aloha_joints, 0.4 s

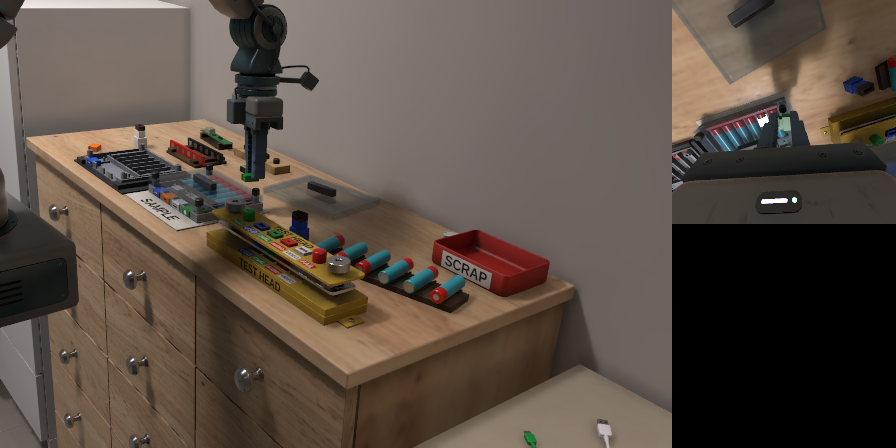R joints -13 32 -13 109 3 43 15, 528 0 972, -5 -9 -99, -28 -96 10, 17. Torso joints 585. Base. Camera -175 -922 1336, 65 67 -36, 73 -67 7
[-0.225, 0.557, -0.234, 1.909, 0.052, 0.744, 0.265, 0.15, 0.585, 0.000, 0.000, 0.000]

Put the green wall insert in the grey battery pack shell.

[-0.322, 0.509, -0.061, 1.986, -0.106, 0.771, -0.054, 0.00, 0.585, 0.000, 0.000, 0.000]
